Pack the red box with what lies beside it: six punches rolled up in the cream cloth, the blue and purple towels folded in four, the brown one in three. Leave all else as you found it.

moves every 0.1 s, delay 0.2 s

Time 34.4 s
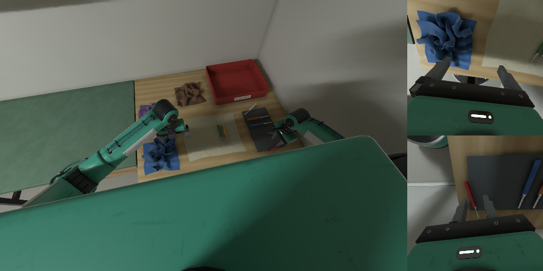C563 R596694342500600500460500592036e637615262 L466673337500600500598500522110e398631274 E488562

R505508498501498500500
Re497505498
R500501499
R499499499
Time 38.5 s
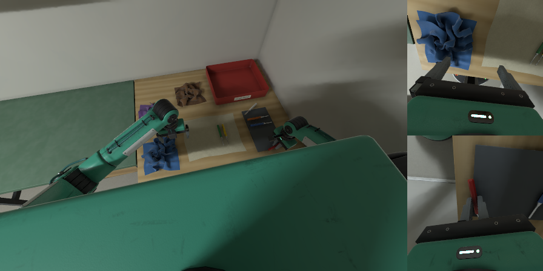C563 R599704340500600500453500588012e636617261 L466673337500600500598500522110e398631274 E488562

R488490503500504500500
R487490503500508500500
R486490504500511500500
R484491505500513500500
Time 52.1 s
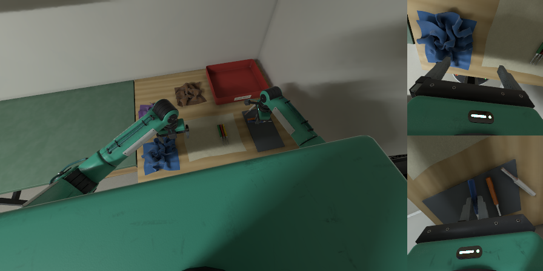C563 R575695374500600500500500600012e608633287 L466673336500600500598500522110e398631273 E488562

R480491495500517500500
R479493495500517500500
R479494495500518500500
R478495495500519500500
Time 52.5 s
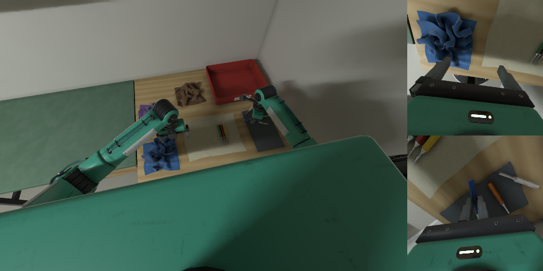C563 R566691372500600500527500596012e603636287 L466673336500600500598500522110e398631274 E488562

R478496494500518500500
R477497494500518500500
R477499494500519500500
R477500495500519500500
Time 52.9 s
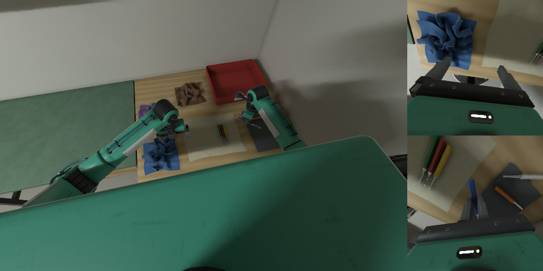C563 R557690370500600500552500585012e596640286 L466673336500600500598500522110e398631273 E488562

R478501495500518500500
R478502495500518500500
R478503494500518500500
R479504495500517500500e473507495
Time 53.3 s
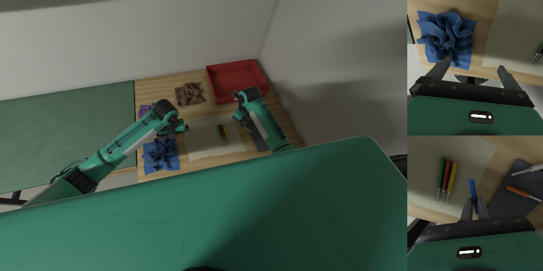C563 R548690369500600500574500568012e586644284 L466673336500600500598500522110e398631274 E488562

R481506495500517500500
R481507495500517499500
R483508496501516499500
R484508496501515500500
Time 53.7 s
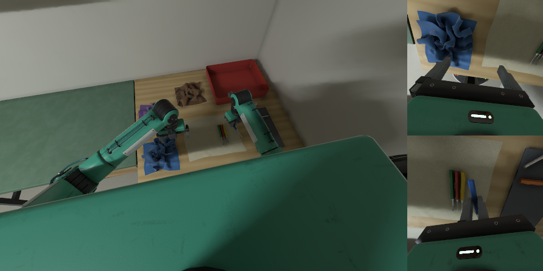C563 R540692367500600500587500549012e575647282 L466673336500600500598500522110e398631274 E488562

R486510496500514501500
R488510496500512500500
R490511497500507500500
R492511497
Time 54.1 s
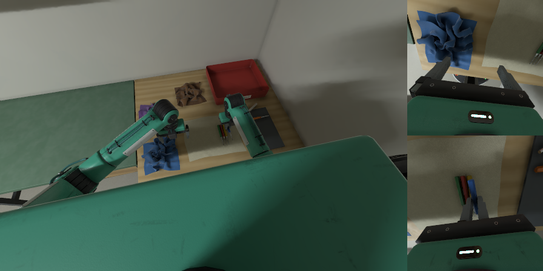C563 R533697365500600500597500526012e567649279 L466673336500600500598500522110e398631274 E488562

R495511498
R496510498
R497509499
R499507499
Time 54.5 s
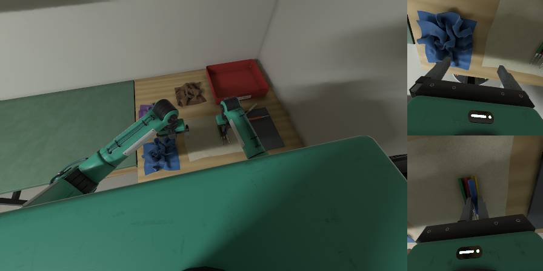C563 R530702365500600500598500522012e564650278 L467673336500600500598500522110e398631274 E488562

R500504499
hold
R500500499
hold
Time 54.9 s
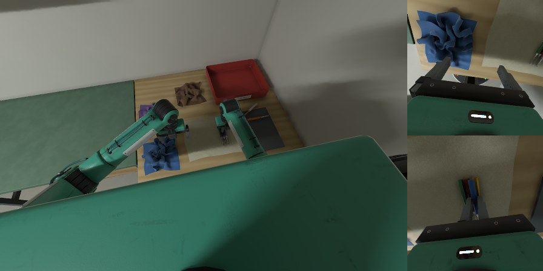C563 R529705365500600500598500522012e563650278 L467673336500600500598500522110e398631274 E488562

R500500499500500500510
R500500499500500500506
hold
hold
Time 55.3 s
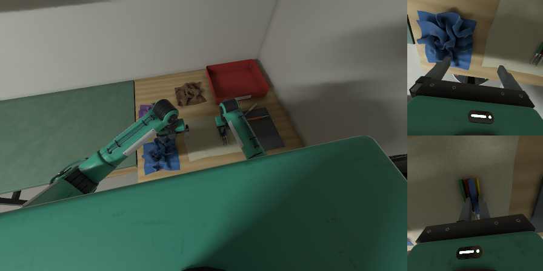C563 R529705365500600500598500522022e563650278 L466673336500600500598500522110e398631274 E488562

hold
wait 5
R501500499
hold
hold
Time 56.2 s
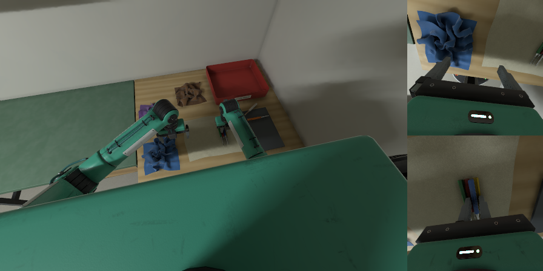C563 R529705365500600500598500522018e563650278 L466673336500600500598500522110e398631274 E488562

hold
R500495499
R501491500
R501488500
R502487500
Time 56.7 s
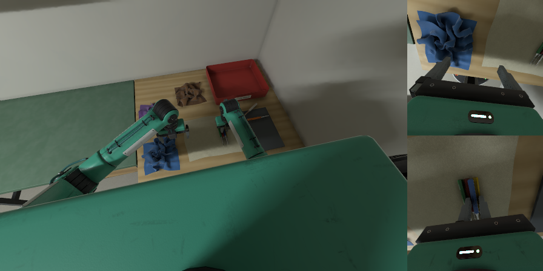C563 R529704365500600500598500522018e563650278 L466673336500600500598500522110e398631274 E488562

R503485500
R505485501500499500500
R508485502500494500500
R510484504500489500503
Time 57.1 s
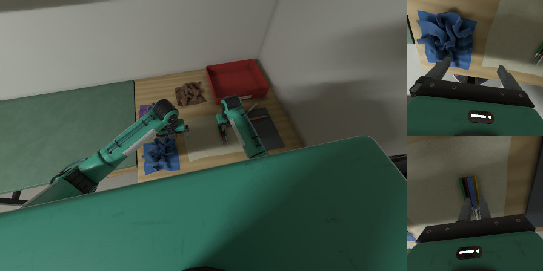C563 R530699365500600500597500522018e564650279 L466673336500600500598500522110e398631274 E488562

R512485505500485500500
R513486505500484500503
R516487505500484500500
R518488506500483500505
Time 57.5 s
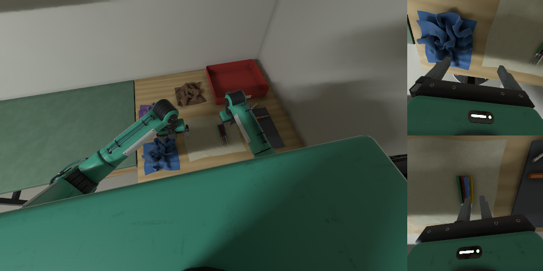C563 R535693367500600500592500539024e569648281 L466673336500600500598500522110e398631274 E488562

R519490507500482500500
R520492508500482500504
R520493509500482500500
R521494509500481500500
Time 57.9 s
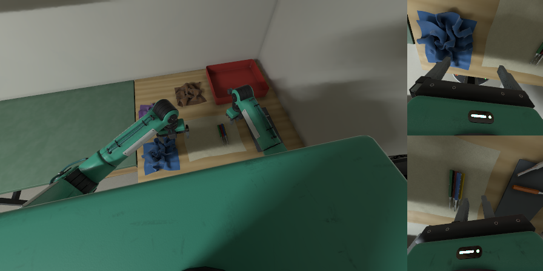C563 R542688370500600500579500561033e578646285 L466673336500600500598500522110e398631274 E488562

R522496508500481500500
R523498508500481500500
R522499508500482500500
R521499509501482500503
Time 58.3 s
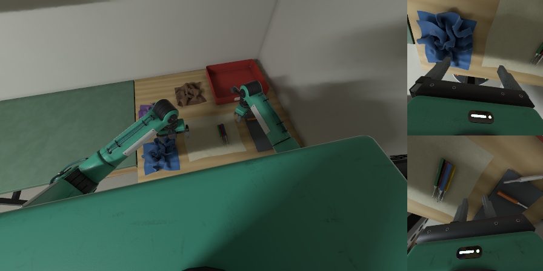C563 R551687374500600500559500580033e587642289 L466673336500600500598500522110e398631273 E488562

R521500508500482500500
R521502508500482500500
R520503508500482500500
R519503507500483500500
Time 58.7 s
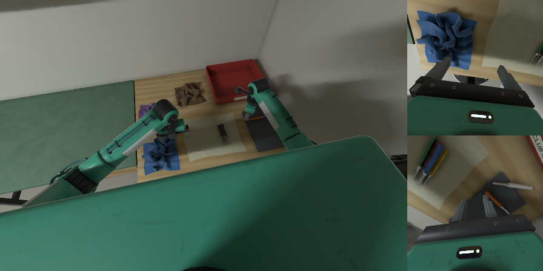C563 R561687378500600500535500594036e596638292 L466673336500600500598500522110e398631273 E488562

R519504507500483500500
R518505507501484500500
R516505506501485500500
R515506505500486500500
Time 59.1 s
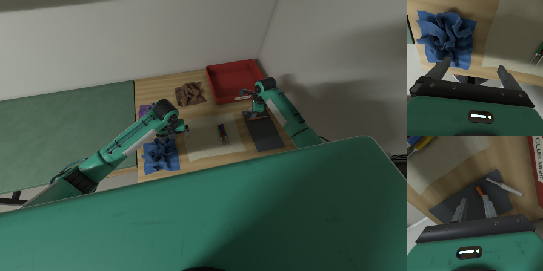C563 R569690382500600499510500599036e602633295 L466673336500600500598500522110e398631273 E488562

R513507504500486500500
R511508504500487500500
R508509503500489500500
R506509502500491500500
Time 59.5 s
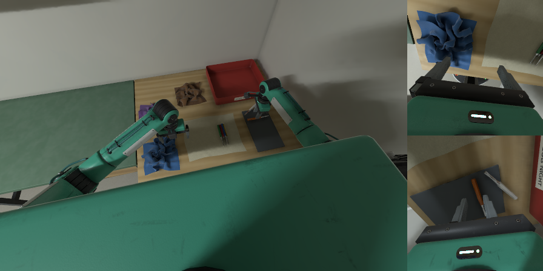C563 R576693385500600500489500599036e606630297 L466673336500600500598500522110e398631273 E488562

R505508501501494500500
R503506500
R501504499
hold
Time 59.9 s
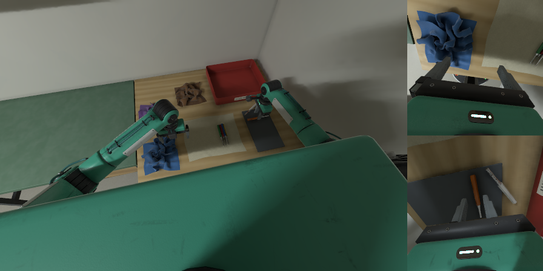C563 R578697386500600500477500597036e606629298 L466673336500600500598500522110e398631273 E488562

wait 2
R499498499
hold
R498498499
R498498499
hold
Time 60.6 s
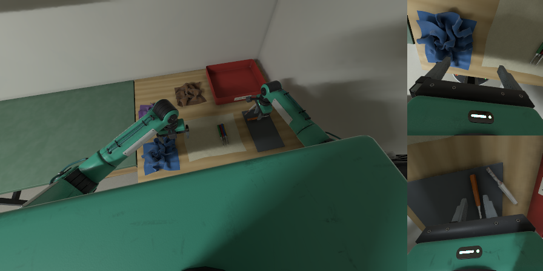C563 R578698386500600500478500597036e606629298 L466673336500600500598500522110e398631273 E488562

hold
R499503499
R499508499
R499511500
R498513501
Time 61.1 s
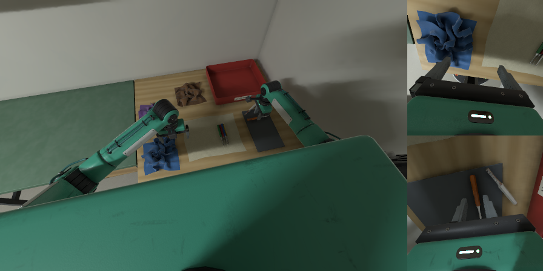C563 R578698386500600500478500597036e606629298 L466673336500600500598500522110e398631273 E488562

R498512500
R499510499
hold
hold
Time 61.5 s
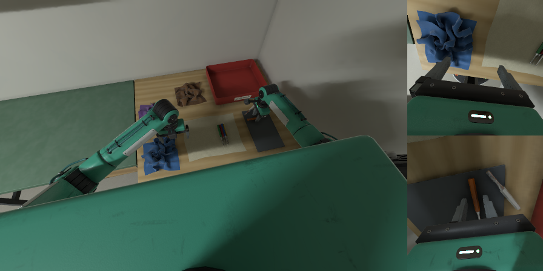C563 R578704387500600500478500597036e603630299 L466673336500600500598500522110e398631273 E488562

hold
R500499499500500500495
hold
R499499499500500500495
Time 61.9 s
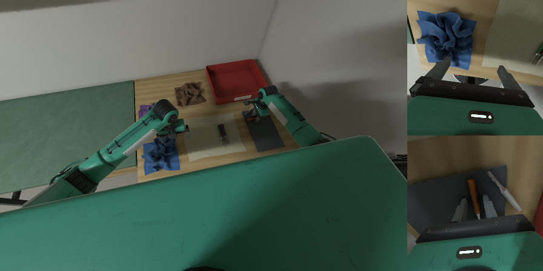C563 R578706387500600500478500597036e603630299 L466673336500600500598500522110e398631273 E488562

hold
R499498499500500499495
hold
R499499499500500500495
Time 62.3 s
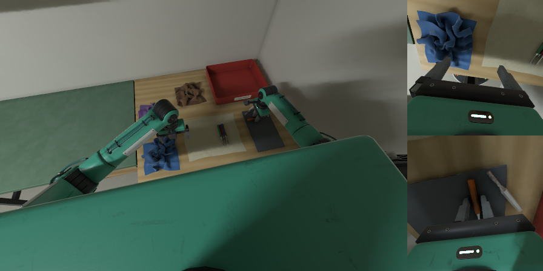C563 R578706387500600500478500597026e603630299 L466673336500600500598500522110e398631273 E488562

hold
R500498499500500500495
hold
R499498499501500500496
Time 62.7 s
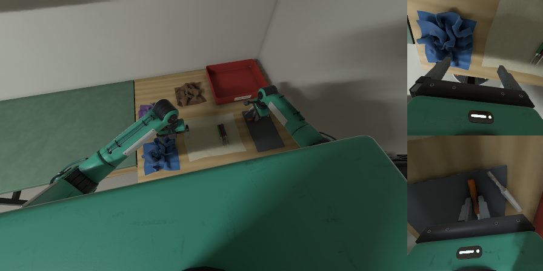C563 R578706387500600500478500597016e603630299 L466673336500600500598500522110e398631273 E488562

hold
R500499498500500500500
hold
hold
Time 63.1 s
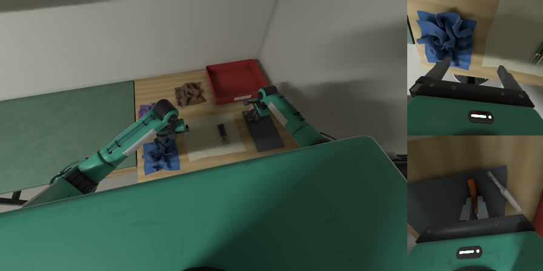C563 R578706387500600500478500597012e603630299 L466673336500600500598500522110e398631273 E488562

R499498499
hold
R499496499
R499493499
R498489499
R497487498
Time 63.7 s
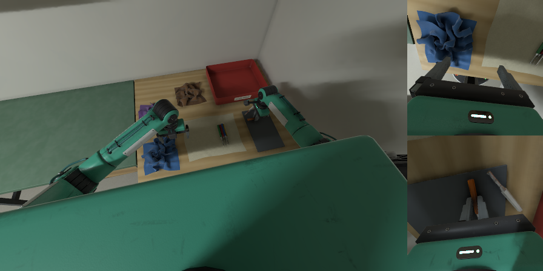C563 R578705387500600500478500597012e603630299 L466673336500600500598500522110e398631273 E488562

R496486497500502500500
R495486496500505500500e497503498
R492485496500509500500e495504498
R489485495500512500500
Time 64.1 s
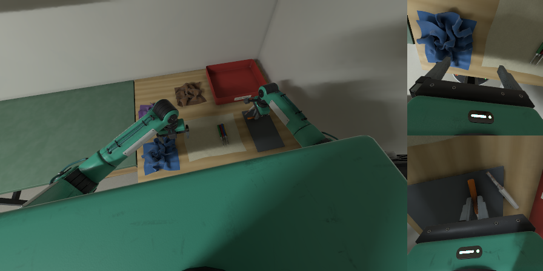C563 R577701386500600500479500598012e604630299 L466673336500600500598500522110e398631273 E488562

R487486494500514500500
R485487492500515500500
R484488492500516500500
R483489492500516500500
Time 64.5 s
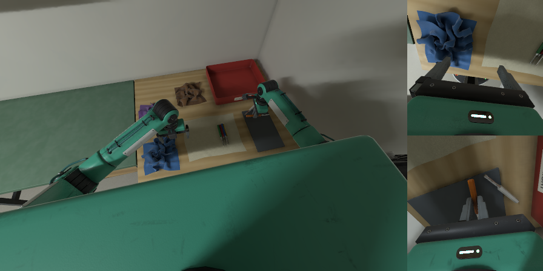C563 R573695385500600500495500600012e603632297 L466673336500600500598500522110e398631273 E488562

R481490491500517500500
R479491491500518500500
R479492490500518500500
R478494489500518499500
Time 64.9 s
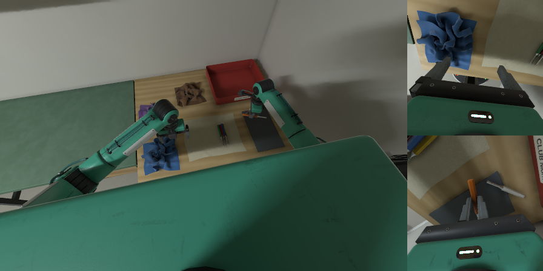C563 R566691381500600500519500598012e599635294 L466673336500600500598500522110e398631273 E488562

R478495490500518500500
R477496490500519500500
R478497490500519500500
R477498489500519500500
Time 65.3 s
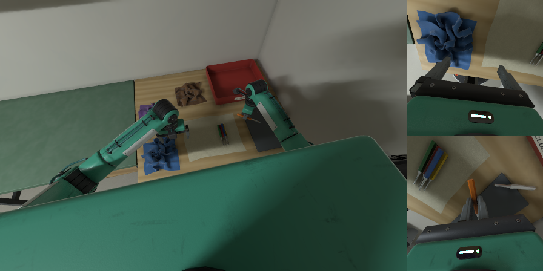C563 R557689377500600500545500589012e593639292 L466673336500600500598500522110e398631273 E488562

R477499489500519500500
R478500489500518500500
R478501490500518500500
R479503490500518500500
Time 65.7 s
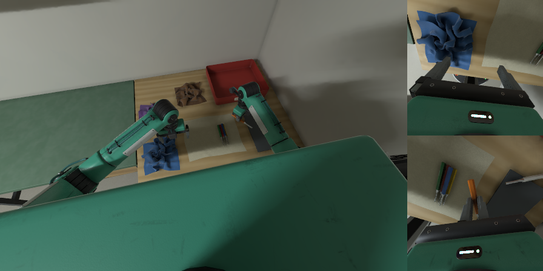C563 R547688373500600500568500573012e585643289 L466673336500600500598500522110e398631273 E488562

R479504490500518500500
R480505490500517500500e474507491
R481506491500517500500
R482507492500516500500
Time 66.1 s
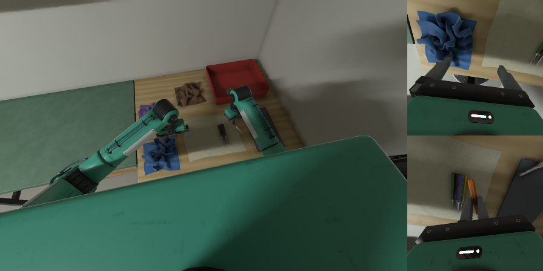C563 R538690369500600500585500552012e576646285 L466673336500600500598500522110e398631273 E488562

R484508492500514500500
R486510492500513500500
R488511494500510500500
R490511495
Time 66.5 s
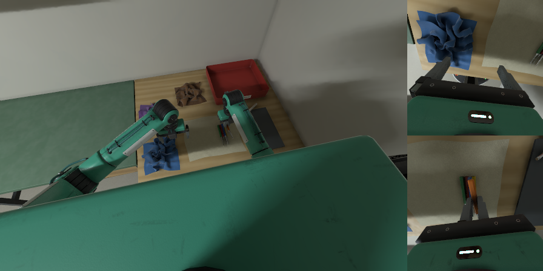C563 R531693366500600500595500531012e566649281 L467673336500600500598500522110e398631274 E488562

R492510496
R495511497
R497510498501500500500
R498509498
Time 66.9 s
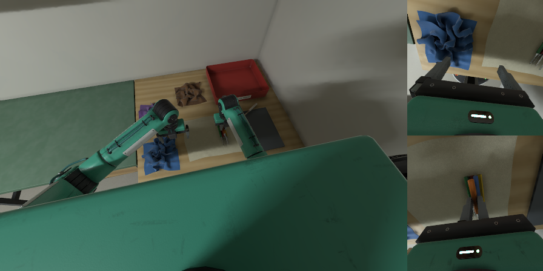C563 R526699364500600499598500522012e562650279 L467673336500600500598500522110e399631274 E488562

R499506499
R500502499
hold
hold
